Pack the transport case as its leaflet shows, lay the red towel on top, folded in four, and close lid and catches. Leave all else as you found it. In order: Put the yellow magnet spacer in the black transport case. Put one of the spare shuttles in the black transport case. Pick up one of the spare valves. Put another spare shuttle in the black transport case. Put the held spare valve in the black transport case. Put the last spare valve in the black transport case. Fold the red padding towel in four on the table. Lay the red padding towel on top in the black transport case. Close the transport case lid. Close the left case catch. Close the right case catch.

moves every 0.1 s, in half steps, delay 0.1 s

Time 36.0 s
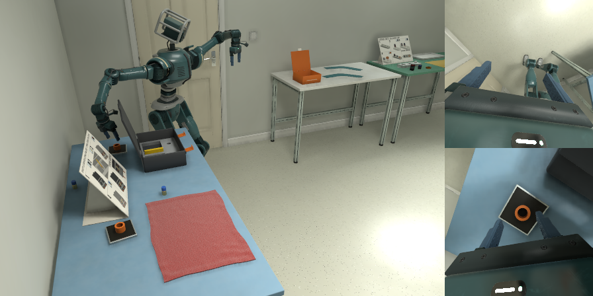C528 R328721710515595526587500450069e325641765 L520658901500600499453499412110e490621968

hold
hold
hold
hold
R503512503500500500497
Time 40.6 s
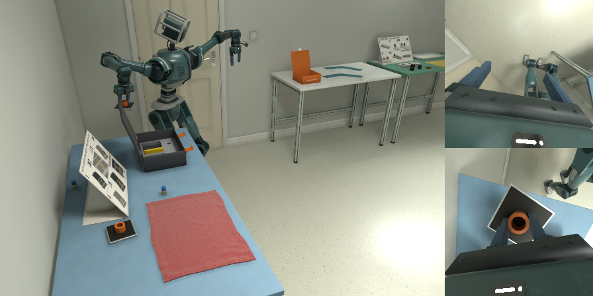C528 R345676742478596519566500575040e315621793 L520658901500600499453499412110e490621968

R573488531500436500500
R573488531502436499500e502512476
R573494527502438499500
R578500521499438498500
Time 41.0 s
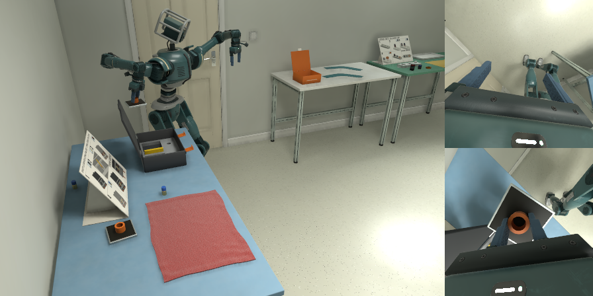C528 R360674749471595507524500597040e315622790 L520658901500600499453499412110e490621968

R581506514499436498500e525488451
R585514506500436500500e539484435
R589524494502438499500e550482425
R594534484502438499500e556504412
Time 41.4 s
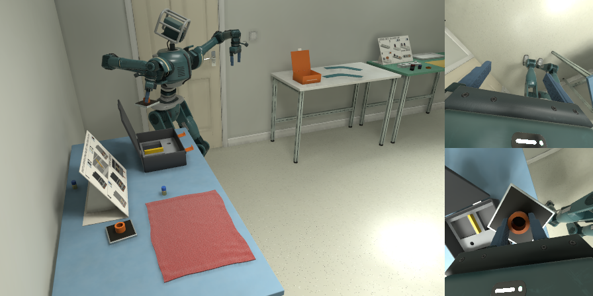C528 R377677751471595493477500597040e320621779 L520658901500600499453499412110e490621967

R595544475500440500500e561528404
R595550468499442498500
R593552463499444498500
R592552459499446498500
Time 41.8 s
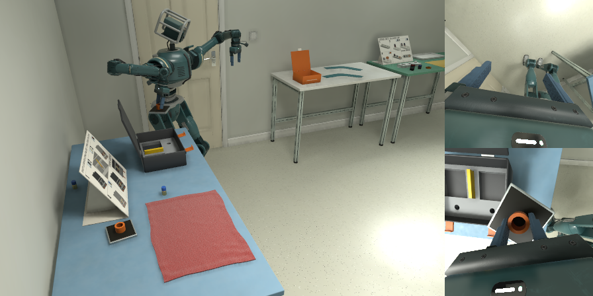C528 R397687744477595482438500578040e333626760 L520658901500600499453499412110e490621968

R586550461500450500500
R577544466500456500500
R557530475499466498500
R536518483499480498500
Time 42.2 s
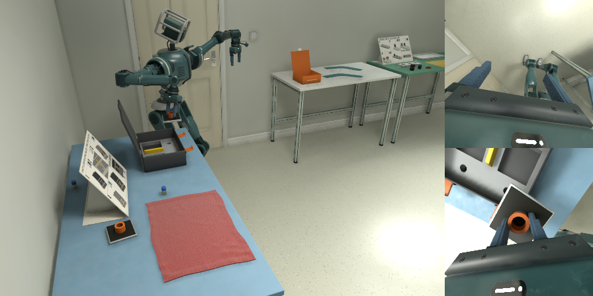C528 R414698737484596475414499552040e347639746 L520658901500600499453499412110e490621968

R516506492500492500500
hold
hold
R500496500497500499500
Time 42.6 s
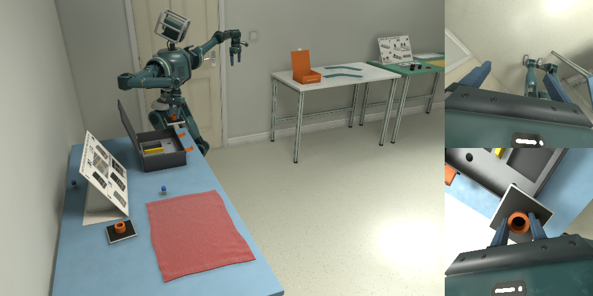C528 R417700735486596474411499546040e350643744 L520658901500600499453499412110e490621968

R500496500
R500496500500500500500
hold
hold
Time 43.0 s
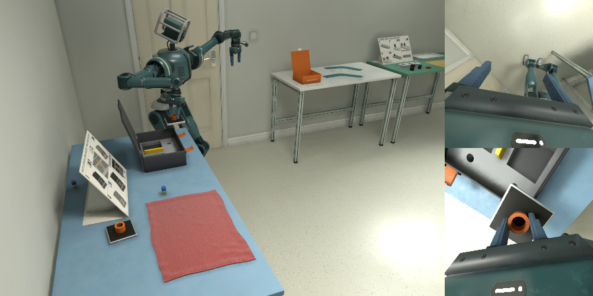C528 R417700735486596474411500546040e350643744 L520658901500600499453499412110e490621968

B495499500
B490499501
B490499501
hold
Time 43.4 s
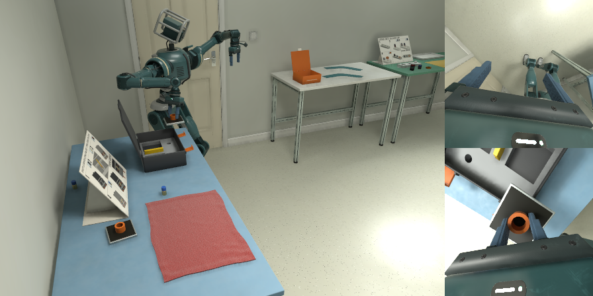C528 R415700736486596474411500546040e348643745 L518658902500600499453499412110e488621968

hold
hold
hold
hold
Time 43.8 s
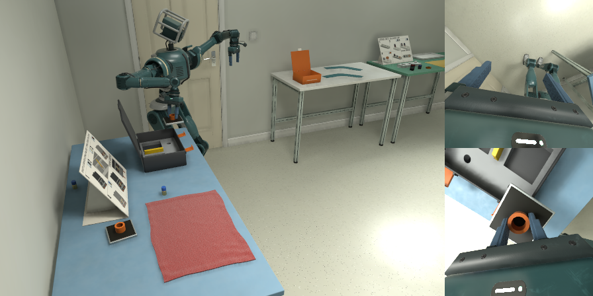C528 R415700736486596474411500546040e347643745 L517658902500600499453499412110e486621969

hold
R501496502
hold
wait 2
R493498492
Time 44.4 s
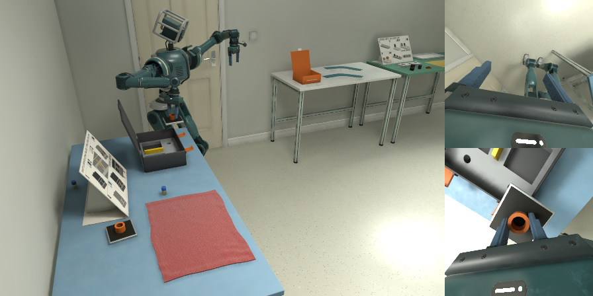C528 R414700736486596474411500546040e347643745 L517658902500600499453499412110e487621969

R484500478500502500500
R469506456500504500500
R458510436500506500500
R447512421498508501500
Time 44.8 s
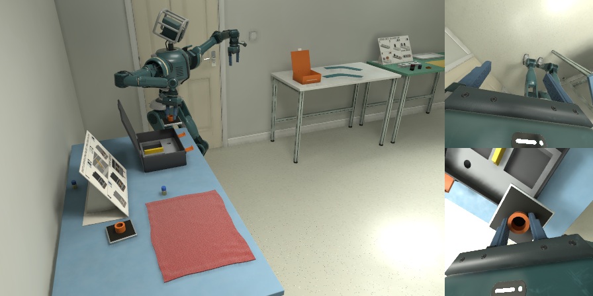C528 R411701731486596474412500547040e344639747 L517658902500600499453499412110e486621969

R441514417498508501500
R436522423
R432530433
R426544452498494501500
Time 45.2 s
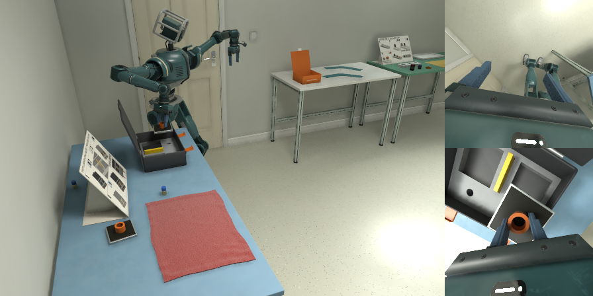C528 R399705715485596475414500551040e339631752 L517658902500600499453499412110e486621969

R426556471498488501500
R448562486
R474558492500496500500
R492544496
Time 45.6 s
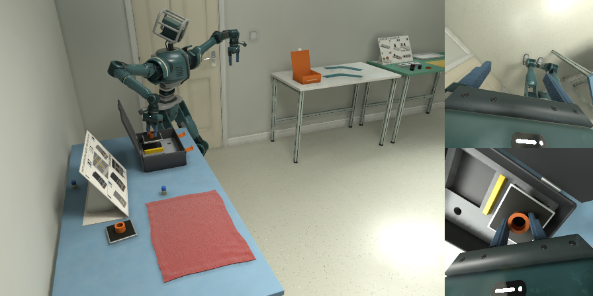C528 R385717707486595474412500547040e337627755 L517658902500600499453499412110e487621969

R498524501
R501510502
R501504502
hold
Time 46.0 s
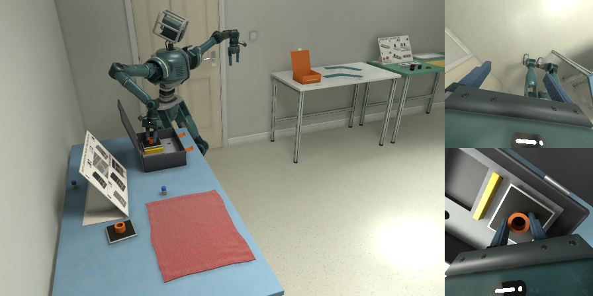C528 R383725706487596474411500546040e339629753 L517658902500600499453499412110e486621969

hold
hold
R501496502
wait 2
R500498500
R500500500
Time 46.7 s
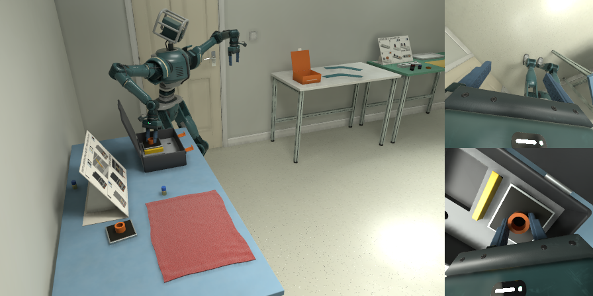C528 R384725706487596474411500546040e339630753 L517658902500600499453499412110e486621969

R499502498
R499504498
R500506500
R500506500
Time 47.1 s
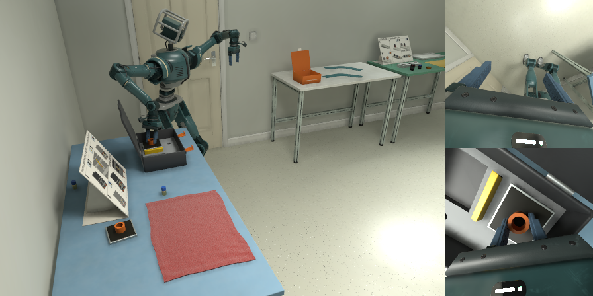C528 R383727706487596474411500546040e339630752 L517658902500600499453499412110e486621969

R500506500
R500506500
R501506502
R501506502
